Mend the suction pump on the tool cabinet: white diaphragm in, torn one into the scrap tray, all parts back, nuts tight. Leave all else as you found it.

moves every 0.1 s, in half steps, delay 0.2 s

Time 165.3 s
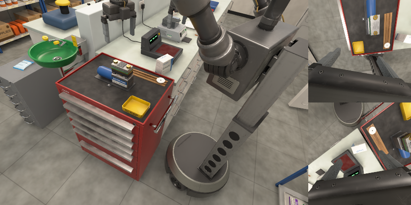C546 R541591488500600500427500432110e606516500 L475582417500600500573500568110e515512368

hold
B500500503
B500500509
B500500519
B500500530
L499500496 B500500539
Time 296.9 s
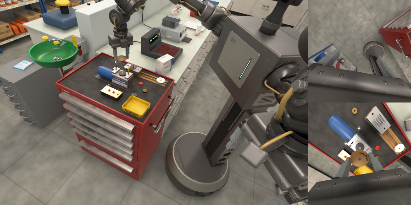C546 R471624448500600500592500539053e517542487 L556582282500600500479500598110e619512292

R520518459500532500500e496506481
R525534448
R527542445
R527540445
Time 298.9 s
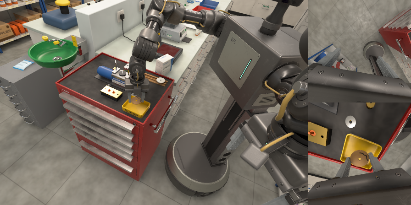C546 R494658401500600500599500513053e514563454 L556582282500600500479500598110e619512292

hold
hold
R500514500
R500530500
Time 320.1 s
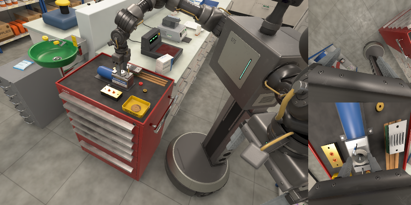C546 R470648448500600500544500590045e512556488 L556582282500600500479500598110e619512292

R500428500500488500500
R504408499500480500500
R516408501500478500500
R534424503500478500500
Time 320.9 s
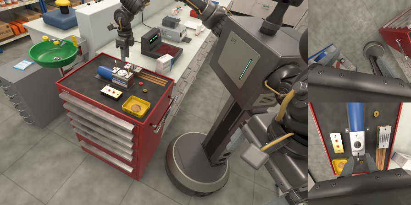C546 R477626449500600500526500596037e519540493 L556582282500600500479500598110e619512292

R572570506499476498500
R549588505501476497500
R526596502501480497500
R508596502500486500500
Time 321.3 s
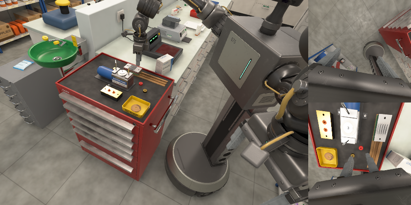C546 R495637451499600500507500600037e518546503 L557582282500600500479500598110e619512292

R500580500e481546494
R500560500
R502544499
R503536501
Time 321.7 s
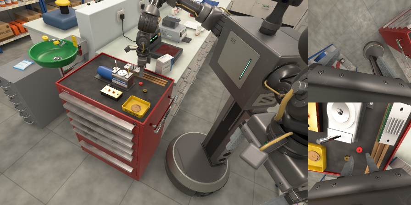C546 R497653451500600500499500600037e515554502 L556582282500600500479500598110e619512292

R500520500
R498508501
hold
hold
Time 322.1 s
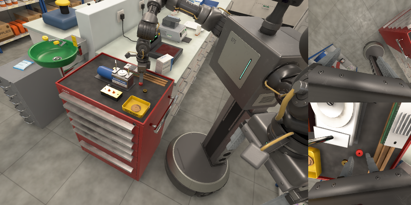C546 R498661451500600500499500600037e513559501 L556582282500600500479500598110e619512292

hold
R500514500
R497528499
R497534499
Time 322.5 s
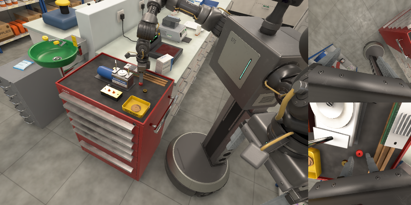C546 R497662451500600500499500600037e513560501 L556582282500600500479500598110e619512292

R498530501
R501526502
R503522501
R502512499
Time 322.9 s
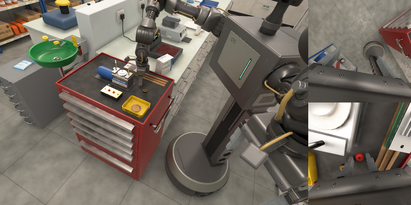C546 R497668451500600500499500600037e511565500 L556582282500600500479500598110e619512292

hold
hold
R500500500500500500463
hold
hold
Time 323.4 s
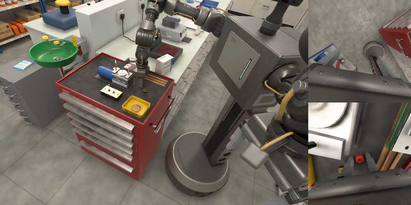C546 R497670451500600500499500600037e511566500 L556582282500600500479500598110e619512292

hold
hold
hold
R500490500
R500478500500498500500
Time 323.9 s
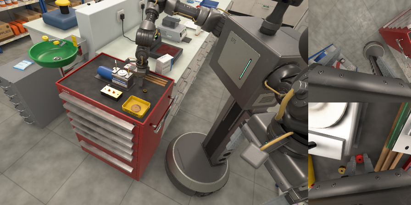C546 R497670451500600500499500600023e511566500 L556582282500600500479500598110e619512292

R500466500500488500500
R500458500499476498500e509462503
R498446501500460500500
R497440499500446500500
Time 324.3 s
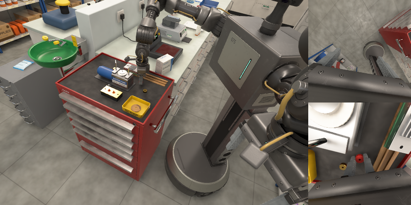C546 R497664451500600500490500600023e512561501 L556582282500600500479500598110e619512292

R492428498500434500500e514462510
R483422500502426499500e515460507
R468416500502416499500e518448495
R455412495500408500500e521438481
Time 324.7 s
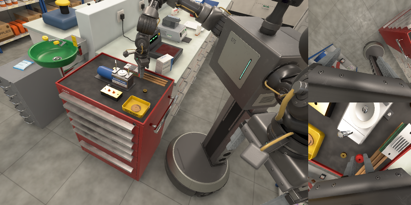C546 R495649451500600500448500585023e515552502 L556582282500600500479500598110e619512292

R444408493500400500500
R437412493500398500500e514456468
R432424494500402500500e509468460
R435446494500416500500e505478455
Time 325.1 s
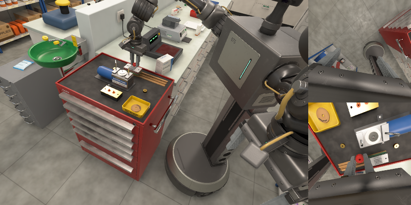C546 R486633450500600500409500541023e519542499 L556582282500600500479500598110e619512292

R443480496501430502500e496498459
R456514496501440502500e487520470
R472546498500440500500e480538485
R483562500500436500500e479544495
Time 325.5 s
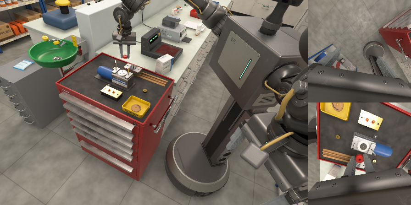C546 R473626449500600500402500481023e519540489 L556582282500600500479500598110e619512292

R491564501500440500500
R496550501498454501500
R500540500498470501500
R503532501500482500500
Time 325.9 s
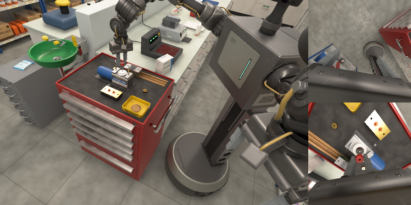C546 R470636449501600500416501446023e515546488 L556582282500600500479500598110e619512292

R502520499
hold
R500500500
hold
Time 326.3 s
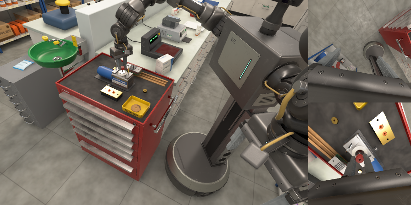C546 R470642448500600500423500437023e514550487 L556582282500600500479500598110e619512292

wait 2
R500502500
R500506500
R502510499
R502510499
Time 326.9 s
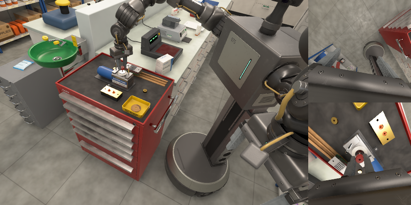C546 R470642448500600500422500437023e514550487 L556582282500600500479500598110e619512292

R500510500
R500510500
R500510500
R500510500
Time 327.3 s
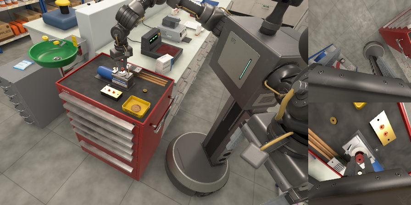C546 R470645448500600500422500437023e513551487 L556582282500600500479500598110e619512292

R500508500
hold
hold
R500502500500548500500e495520513
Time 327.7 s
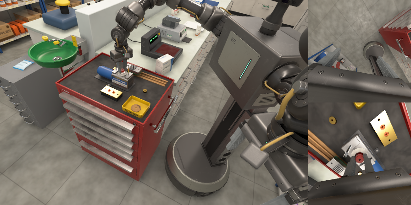C546 R470646448500600500422500437023e513552487 L556582282500600500479500598110e619512292

R500502500500596500500
R498502501500620500500
R498502501500622500500
R498502501501622502500
